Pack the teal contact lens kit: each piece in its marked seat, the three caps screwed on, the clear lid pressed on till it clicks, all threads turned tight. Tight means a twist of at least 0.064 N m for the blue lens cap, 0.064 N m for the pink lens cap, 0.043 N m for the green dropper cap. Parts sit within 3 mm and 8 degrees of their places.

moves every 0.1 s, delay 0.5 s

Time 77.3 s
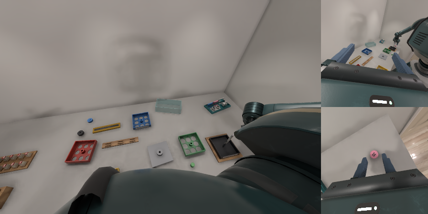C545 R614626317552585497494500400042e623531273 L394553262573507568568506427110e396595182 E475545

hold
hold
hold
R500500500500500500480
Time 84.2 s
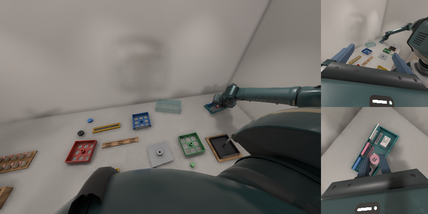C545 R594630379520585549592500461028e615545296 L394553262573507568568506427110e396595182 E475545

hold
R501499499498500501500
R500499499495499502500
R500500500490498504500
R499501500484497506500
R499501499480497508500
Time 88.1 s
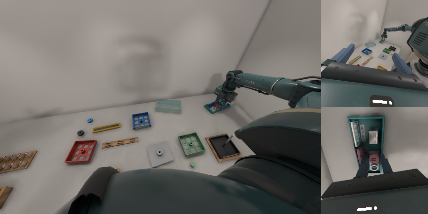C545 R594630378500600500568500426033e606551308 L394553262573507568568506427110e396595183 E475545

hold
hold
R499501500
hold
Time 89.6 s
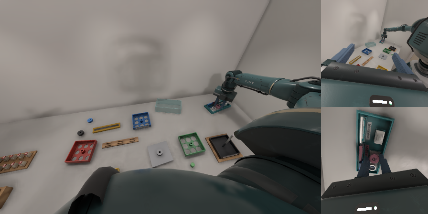C545 R594631378500600500567500426028e606552308 L394553262573507568568506427110e396595183 E475545

hold
hold
R501504499499500499500
hold
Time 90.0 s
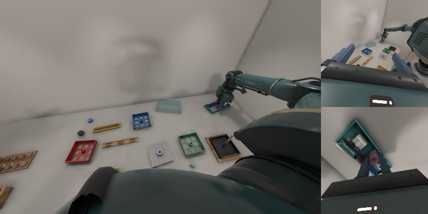C545 R594631379499600501490501401028e606552308 L394553262573507568568506427110e396595183 E475545

hold
R501501499500477500510
R501499499500453500505e501496500
R500498499500442500500
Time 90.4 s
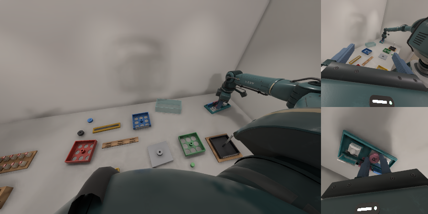C545 R594631379499600501460500408028e606553308 L394553262573507568568506427110e396595183 E475545

R499498500500442500500
R500500500500442500500
R500501500501442500500
R500500500501442500500
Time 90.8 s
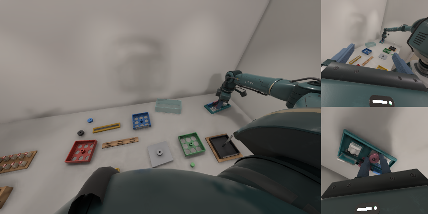C545 R594631379500600500470500405032e606553308 L394553262573507568568506427110e396595183 E475545

R500500500501446500500
R500500500500466500500
R500500500500487500500
hold
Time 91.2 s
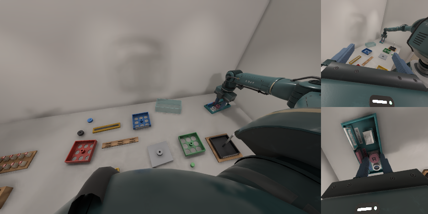C545 R594630378500600500542500409033e606552308 L394553262573507568568506427110e396595183 E475545

hold
R500501500500523500489
R500501500500546500500
R500502500499557500500
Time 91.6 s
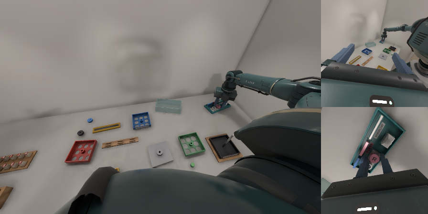C545 R594631378500600500595500468033e606552308 L394553262573507568568506427110e396595183 E475545

R500503500499558500500
R500504500499558500493
R501504500500558500500e500498500
R501504499499558500500e499497502
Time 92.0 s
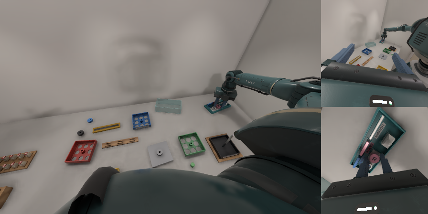C545 R594631378500600500591500459029e606552308 L394553262573507568568506427110e396595182 E475545

R501504499499554500500
R501504499499534500500
R500504499499513500500
hold
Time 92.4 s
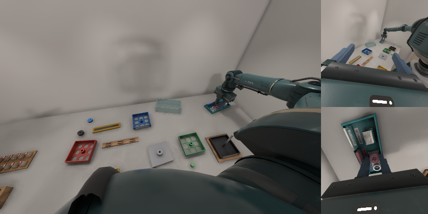C545 R594631379500600500531500405028e606553308 L394553262573507568568506427110e396595183 E475545

hold
R501502499500477500510
R501500499500453500506
R501499499500442499500
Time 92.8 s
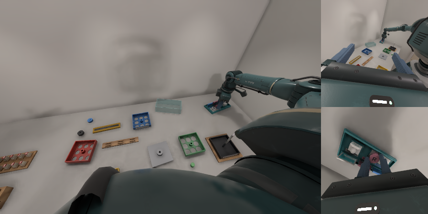C545 R594631379500600501462500408028e606552308 L394553262573507568568506427110e396595183 E475545

R500500499500441499500
R500500499500442500500
R500500500500442500500
R500500501500442500500
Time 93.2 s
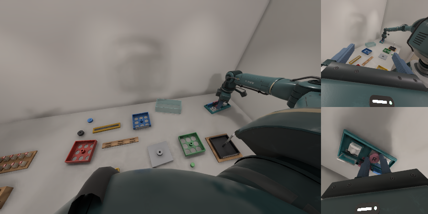C545 R594631379500600501470501405028e606552308 L394553262573507568568506427110e396595183 E475545

R499500500500446500500
R500500500501466500500
R500500500501487500500
hold
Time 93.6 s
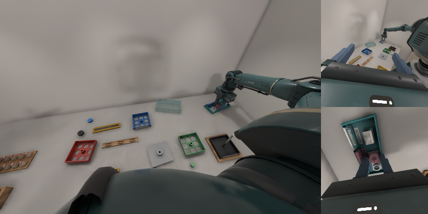C545 R594631378500600500551500414034e606552308 L394553262573507568568506427110e396595183 E475545

R500500500
R500500500500504500488
R500500500500523500500
R500501500499544500500
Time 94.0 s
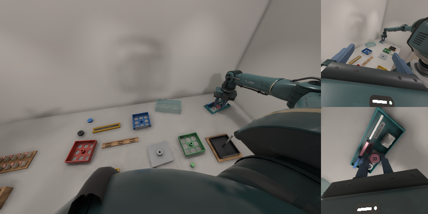C545 R594631378500600500595500468034e606552308 L394553262573507568568506427110e396595182 E475545

R500502500499556500500
R500503500500557500500
R500503500500557500500
R500503500499558500500
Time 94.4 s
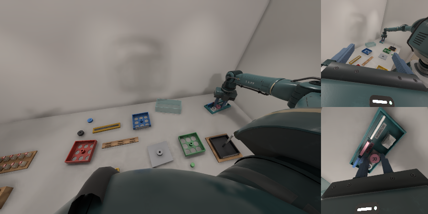C545 R594631378500600500595500469034e606552308 L394553262573507568568506427110e396595182 E475545

R500503500499558500492e498498503
R500503499500554500500
R500503499500534500500
R500503499499513500500
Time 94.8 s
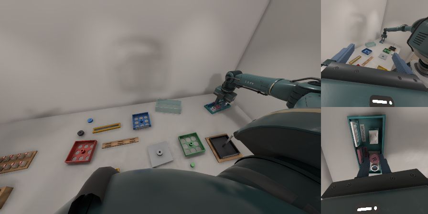C545 R594631378500600500559500419029e606553308 L394553262573507568568506427110e396595183 E475545

hold
hold
R500501499500477500510
R500499499500453500506
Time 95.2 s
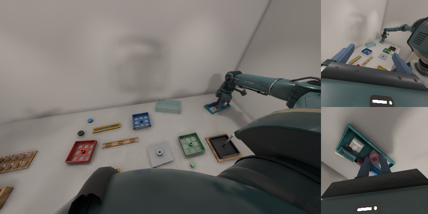C545 R594632379500600501471501404028e606552308 L394553262573507568568506427110e396595183 E475545

R500498499500442500500
R500498500500442500500
R500500500500442500500
R500501500500442500500
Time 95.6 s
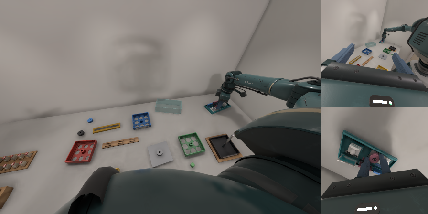C545 R594632379500600500460500409028e606552308 L394553262573507568568506427110e396595183 E475545

R500500500500442500500
R500500500501446500500
R500500500501465500500
hold
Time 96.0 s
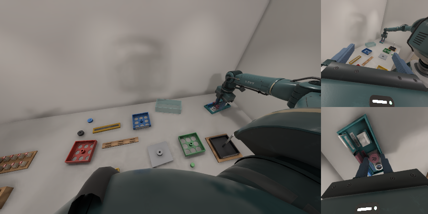C545 R594631378500600500532500405034e606552308 L394553262573507568568506427110e396595183 E475545

hold
hold
R500501500499523500488
R500501500499547500500
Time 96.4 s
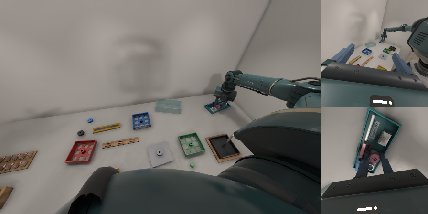C545 R594631378500600500591500459034e606552308 L394553262573507568568506427110e396595182 E475545

R500502500500557500500
R500503500500557500500
R500503500500558500500e499498503
R500504500499558500492
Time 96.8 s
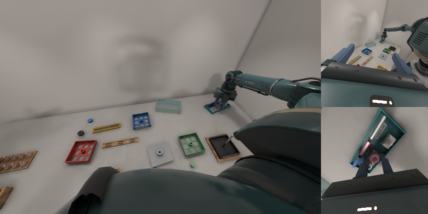C545 R594631378500600500595500470034e606552308 L394553262573507568568506427110e396595182 E475545

R500504500499558500500
R501504499499554500500
R501504499500534500500
R500504499500513500500
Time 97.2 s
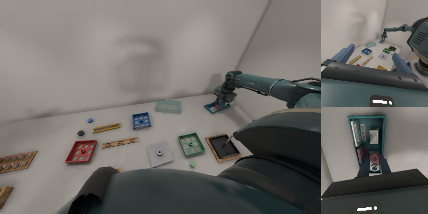C545 R594631379500600500550500414028e606553308 L394553262573507568568506427110e396595183 E475545

hold
R500504499499500500500
hold
hold
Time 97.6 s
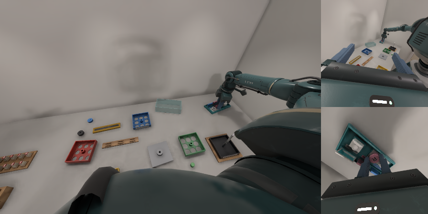C545 R594631379500600500471500404028e606552308 L394553262573507568568506427110e396595183 E475545

R500501499500476500510
R500499499500453500505
R500498500500443500500
R500499500500442500500
R500500500500442500500
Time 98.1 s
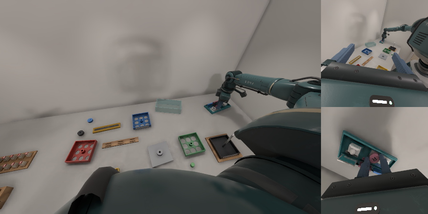C545 R594631379500600500459500409028e606552308 L394553262573507568568506427110e396595183 E475545

R500500500500442500500
R500500500501442500500
R500500500501446500500
R501500500500466500500
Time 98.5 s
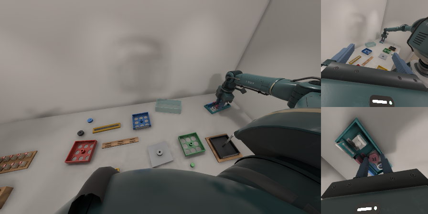C545 R594631378500600500511500401033e606552308 L394553262573507568568506427110e396595182 E475545

R500500500500487500500
hold
hold
R500501500500523500489
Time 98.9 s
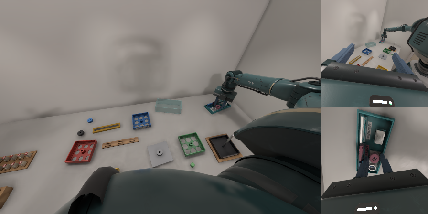C545 R594631378500600500582500442033e606552308 L394553262573507568568506427110e396595182 E475545

R500502500499546500500
R500502500499557500500
R500503500500558500500e500498500
R500503500500558500500
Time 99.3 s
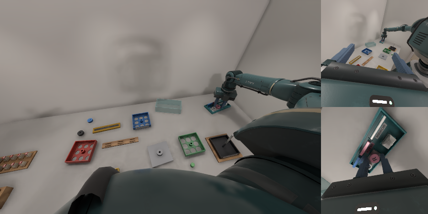C545 R594631378500600500595500470033e606552308 L394553262573507568568506427110e396595182 E475545

R500504500499558500493
R500504500499557500500
R500504499499554500500
R500504499499535500500
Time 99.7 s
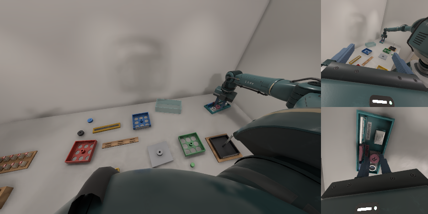C545 R594631378500600500567500426028e606553308 L394553262573507568568506427110e396595183 E475545

hold
hold
hold
R500501499500477500510
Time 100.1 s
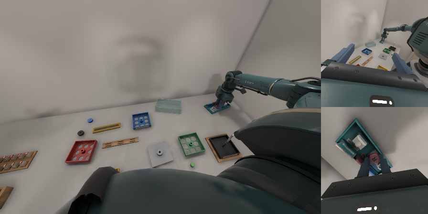C545 R594631379500600500490500401028e606552308 L394553262573507568568506427110e396595183 E475545

R500500499500453500505
R500499499500442500500
R500498500500442500500
R500499500500442500500
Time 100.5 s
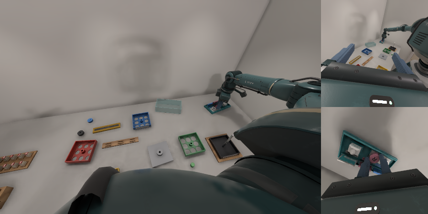C545 R594631379500600500460500408028e606552308 L394553262573507568568506427110e396595183 E475545

R500500500500442500500
R500501500500442500500e499497502
R500500500501446500500
R500500501501466500500
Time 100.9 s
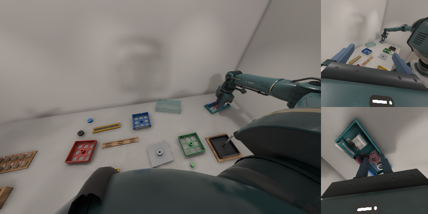C545 R594631378500600500512500401033e606552308 L394553262573507568568506427110e396595182 E475545

R501500500500487500500
hold
hold
R500501500500522500489
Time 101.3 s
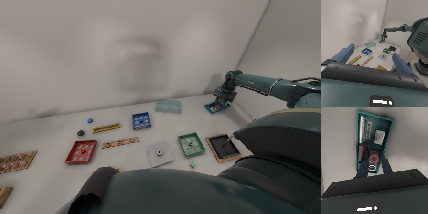C545 R594631378500600500582500442033e606552308 L394553262573507568568506427110e396595182 E475545

R500501500500543500500
R500502500500552500500
R500502500500553500500
R500502500499553500500
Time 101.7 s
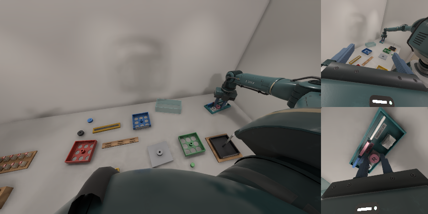C545 R594631378500600500595500470033e606552308 L394553262573507568568506427110e396595182 E475545

R499501500499551500500
R500501500499545500500
R500501500500538500500
R500501500500534500492
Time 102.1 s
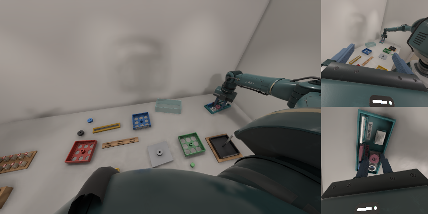C545 R594631378500600500570500429033e606552308 L394553262573507568568506427110e396595182 E475545

R500501500500530500500
R499501500500519500500
hold
hold
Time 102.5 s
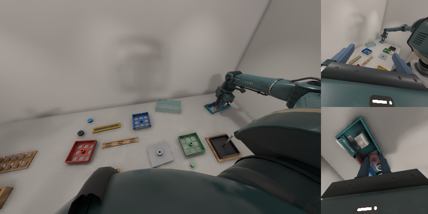C545 R594632378500600500505500400028e606552308 L394553262573507568568506427110e396595183 E475545

R499501500500500501500
hold
hold
hold
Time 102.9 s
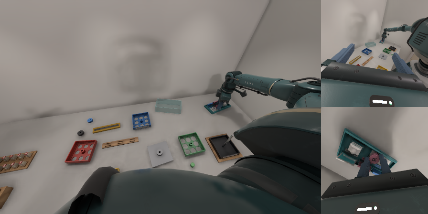C545 R594632378500600500465500406028e606553308 L394553262573507568568506427110e396595183 E475545

hold
R499501500500500500510
R499501500500500500505
R500501500500499500500
